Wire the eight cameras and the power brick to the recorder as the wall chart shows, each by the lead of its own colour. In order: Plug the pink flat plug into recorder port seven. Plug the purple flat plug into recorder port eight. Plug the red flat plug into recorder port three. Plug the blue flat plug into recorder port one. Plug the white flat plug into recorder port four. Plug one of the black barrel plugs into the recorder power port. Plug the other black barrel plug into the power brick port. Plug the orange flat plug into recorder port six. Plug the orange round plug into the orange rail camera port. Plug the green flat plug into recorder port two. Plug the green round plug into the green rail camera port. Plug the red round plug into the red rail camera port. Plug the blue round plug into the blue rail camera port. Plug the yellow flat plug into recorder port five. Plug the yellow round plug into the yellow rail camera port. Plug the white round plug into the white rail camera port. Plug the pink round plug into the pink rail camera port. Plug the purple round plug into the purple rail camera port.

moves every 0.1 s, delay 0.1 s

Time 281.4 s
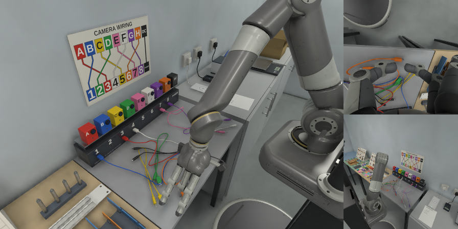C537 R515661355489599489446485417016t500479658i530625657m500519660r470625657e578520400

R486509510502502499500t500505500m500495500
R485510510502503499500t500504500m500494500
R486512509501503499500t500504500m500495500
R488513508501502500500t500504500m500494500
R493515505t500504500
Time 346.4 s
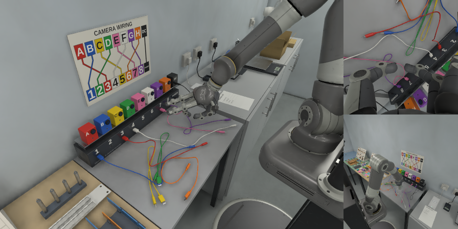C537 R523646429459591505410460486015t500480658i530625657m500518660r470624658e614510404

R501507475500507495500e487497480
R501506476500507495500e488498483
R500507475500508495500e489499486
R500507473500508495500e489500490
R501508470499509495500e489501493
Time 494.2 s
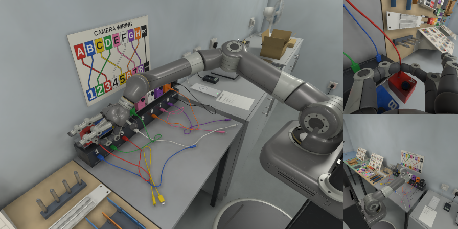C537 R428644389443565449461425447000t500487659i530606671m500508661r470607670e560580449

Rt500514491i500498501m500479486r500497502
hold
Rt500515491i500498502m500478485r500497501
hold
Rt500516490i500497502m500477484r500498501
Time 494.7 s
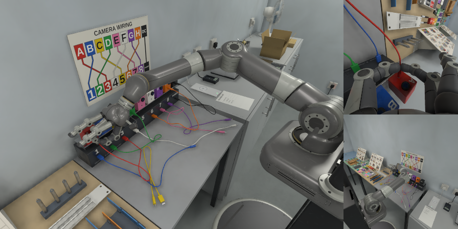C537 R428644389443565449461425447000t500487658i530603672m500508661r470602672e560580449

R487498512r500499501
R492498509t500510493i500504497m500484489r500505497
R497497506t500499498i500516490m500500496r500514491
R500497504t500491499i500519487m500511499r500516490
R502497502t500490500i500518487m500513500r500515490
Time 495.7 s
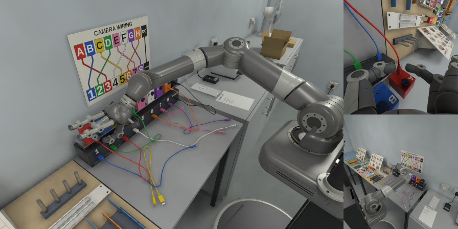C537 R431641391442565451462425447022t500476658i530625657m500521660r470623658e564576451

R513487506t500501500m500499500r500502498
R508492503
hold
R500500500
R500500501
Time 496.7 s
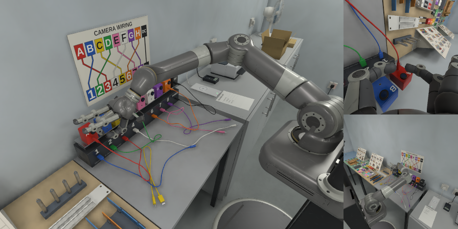C537 R434638392442564451462425447017t500478658i530625657m500519660r470622659e567575453

R490511496t500502499i500499501m500496498r500502498
R491510496t500499500i500500499m500501501r500503497
R494509495t500501501i500504497r500504496
R495508494t500500501i500503497
R497505495
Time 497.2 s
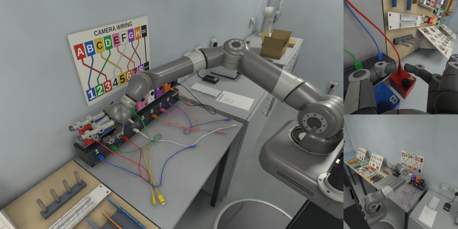C537 R429644390442565450462425447016t500479658i530624658m500518660r470621660e562579451

Ri500501499r500503497
hold
Rt500505500m500496500
Rm500495500
Rt500505500
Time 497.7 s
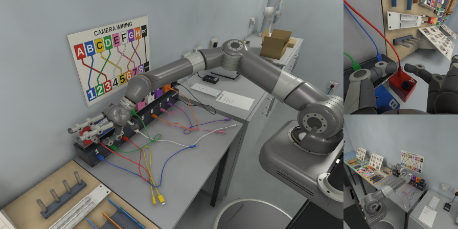C537 R429644389442565451462425447011t500482658i530625657m500516660r470620661e562579450

Rt500504500m500495500
Rt500504500m500495500
Rt500504500m500495500
Rt500504500m500495500
Rt500500499m500499500
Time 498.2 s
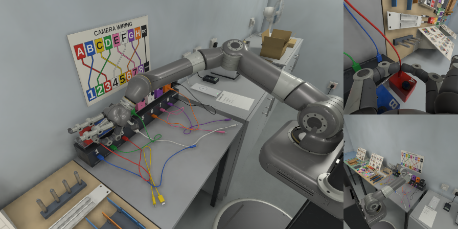C537 R429644389442565451462425447000t500487659i530625657m500510661r470620661e562579450

Rt500502498i500497502m500496497r500503497
R500500501t500503498i500495504m500494497r500502498
R500499501i500495505r500501499
R499499501t500504498i500496504m500494497
Ri500495504m500494497r500501499
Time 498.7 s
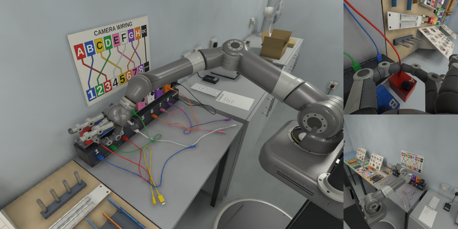C537 R429644389442565450462425447000t500486658i530620661m500509660r470618663e562579450

Rt500505497i500496503m500493496r500500499
Rm500492496r500499500
Rt500506497i500496503m500491495
Ri500496503
R499500502t500507496i500496503m500490494
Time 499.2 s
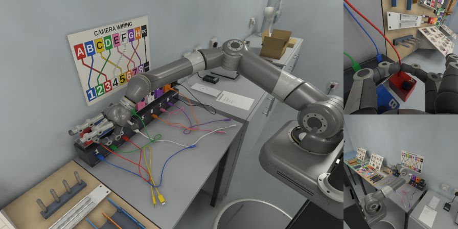C537 R429644389442565450462425447000t500487658i530614666m500509660r470612668e562579450

R498500503m500489494r500505496
R497499505t500508495i500498501m500489493
R495499506m500488493
R494499507t500509495i500498501m500487492r500504497
R493499509
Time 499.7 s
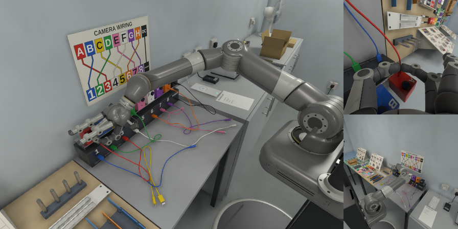C537 R429644389442565450462425447000t500487658i530611668m500509660r470612667e562580450

R493499509t500510494i500498502m500485491
R493500509
R494500508t500511494i500497502m500484490r500502499
Rt500511493i500499500m500483489
hold
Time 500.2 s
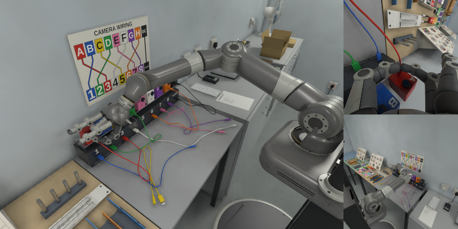C537 R428644390443565450462425447000t500487658i530608670m500509660r470614666e561581450

Rt500512493i500498501m500482488r500499500
Ri500496502m500481488r500498501
Rt500513492m500480487r500496502
Ri500496502r500494504
R495499507i500498501r500494504
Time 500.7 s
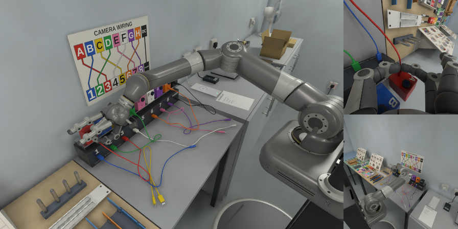C537 R428644390443565450462425447000t500487658i530604671m500509660r470610668e561581450

R497498505t500508494i500504498m500487490r500501500
R500498502t500498498i500513492m500501497r500511492
R503498500t500491500i500516489m500511500r500514490
R505498499t500490500i500515489m500513500r500511491
R504498498t500491500i500511491r500508493
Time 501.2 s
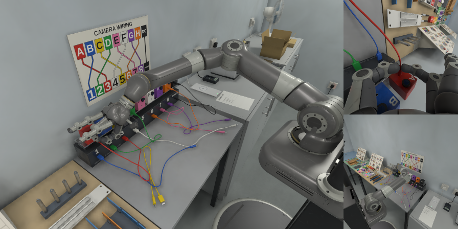C537 R429643391442564451462425447011t500482658i530618662m500516660r470621661e562579451

R503498499t500495500m500505500
R505495502t500498500m500501500
R508490505
R512487507
R513488506
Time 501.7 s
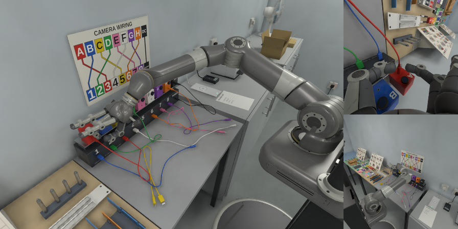C537 R433639392442565451462425447020t500477658i530624657m500521660r470620661e566575452

R508492504
hold
hold
R500500501
hold
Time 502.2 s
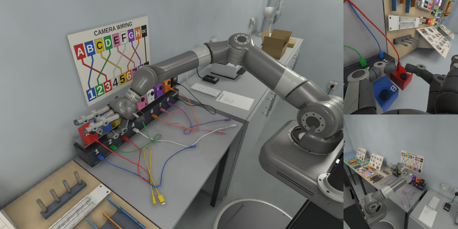C537 R435638393442565451462425447020t500477658i530624657m500521660r470620661e568574453

R503498499501501499500t500502500m500499500
R508495494503501497500t500504499i500497503m500495498r500503498
R514491490505502496500t500502499i500500501m500498499r500505496
R521489487507503494500t500504499i500496504m500495498r500502498
R528487487508505491500t500499500i500501499m500501501r500503497e510454479
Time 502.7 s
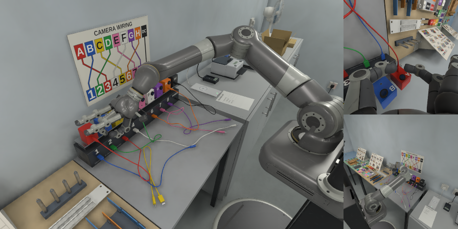C537 R441634389444571457456431443015t500479657i530624658m500518659r470623659e570561449

R535487488508509490500t500501500i500499500m500498500r500501499e515449474
R538489491508512490500t500499501i500503497m500502502r500505496e519445467
R540494498506516490500i500504496e521446462
R539498504504520490500i500503497r500503497e522450459
R540500508504523491500i500503497e522456456
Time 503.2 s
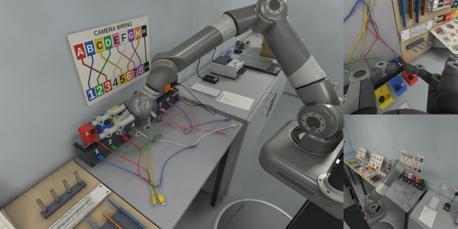C537 R462630387450584480430447452015t500479658i530621660m500518660r470625657e582532430

R543501509504525490500
R546502510504527489500i500503497
R548504513504530488500
R551507516505533488500i500503497
R549511518503535489500i500503497
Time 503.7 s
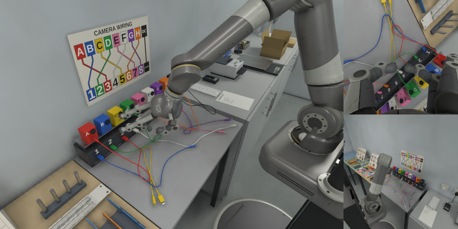C537 R491633396468594514406467502016t500479658i530618663m500518660r470625657e593515405

R542514519500537492500i500503497
R537518521498538494500
R535520522498537495500e495501501
R534522522498537495500
R533523522497537496500i500506495
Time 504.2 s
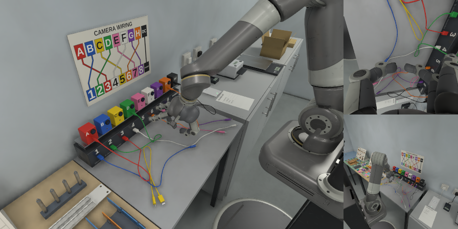C537 R510642407489596524425476561016t500479658i530616665m500519660r470625657e593513400

R530526521498534496500
R527528519498529496500
R520529516498521497500i500505496
R514528512499513499500i500505496
R510523507500508500500i500505496
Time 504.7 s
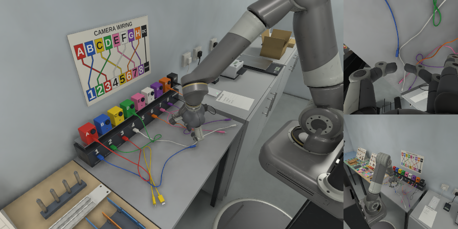C537 R523658417506597522462482591016t500479658i530620661m500519660r470625657e586518407

R506517505500505500500i500504496
R503510503i500503497
R501504501500501500500
R501500500
hold
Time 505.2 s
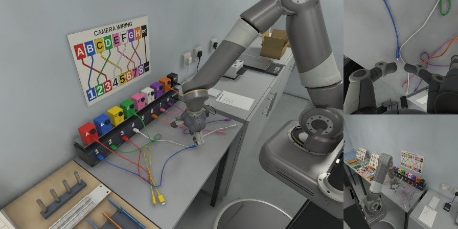C537 R525663418507597521467482593016t500479658i530624657m500518660r470625657e583520408

hold
R499506499500504500500
R499511498500508500500
R499514497500509500500e488509507
R499514497500510500500
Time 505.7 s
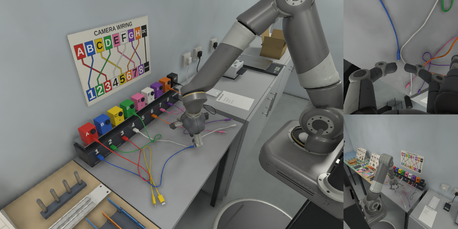C537 R525667418509597520476482595016t500479658i530624657m500518660r470625657e580522410

R499517498500513500500
R499520499500515500500
R499518500500510500500
R500513500
R501509500
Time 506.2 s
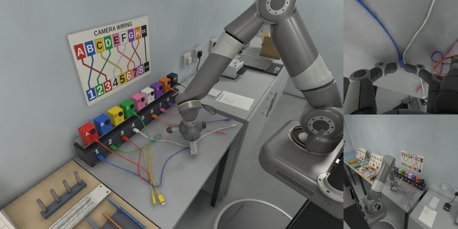C537 R524676417513597518494483598016t500479658i530624657m500518660r470625657e572528413

R500507500
R500506500
R500505500
hold
hold
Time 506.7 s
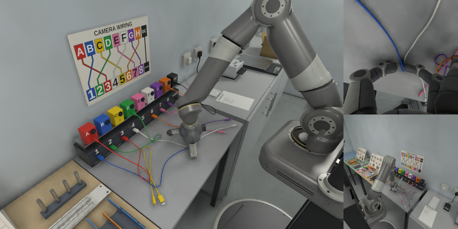C537 R524679417513597518494483598015t500480657i530624657m500519660r470625657e570530413

hold
Rt500504501m500495500
R500501500
Rm500495500
R500500500t500503501m500495500
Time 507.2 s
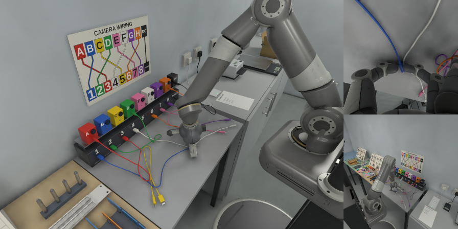C537 R524679417513598518494483598007t500483657i530624657m500514660r470625657e570530413

R501496501t500503501m500495500
R501493501m500498500
R500491500t500502498i500498501m500494497r500498502
R500490500t500506496i500493506m500489494r500493506
R500487500t500509494i500493506m500484490
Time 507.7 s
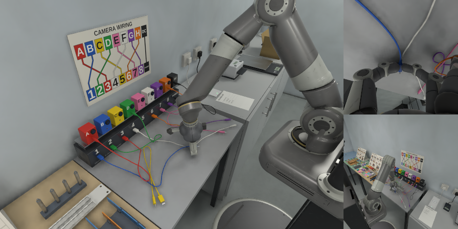C537 R524674417513597518494482598003t500485658i530621660m500511660r470621660e572527412

R500485500i500492506m500485491r500492506
R500483500i500492506m500485491r500492506
R500483500i500492506r500492506
R501486500i500492505r500492505
R500490500i500492505r500492505
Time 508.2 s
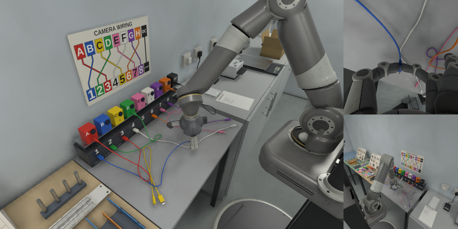C537 R524666417513597518494482598003t500485658i530611668m500511660r470611668e578523410

R500494500i500492505r500492505
Ri500492505r500492505
Ri500492504r500492505
Ri500493503r500493503
hold
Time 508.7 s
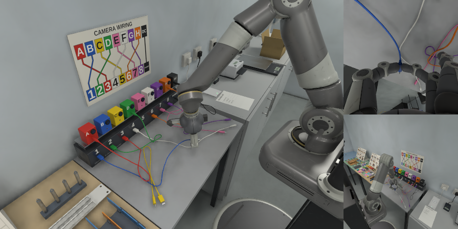C537 R524665417513597518494482598003t500485658i530598675m500511660r470599675e579522409

Ri500496502r500497501
R500499500t500511493i500499501m500482489
R498494498500497500500t500516489m500474482
R496488496500494500500t500517488m500473480r500499500
R495481493501492500500t500518488i500499500m500472480r500499501
R493476490501489499500r500499501e512492492
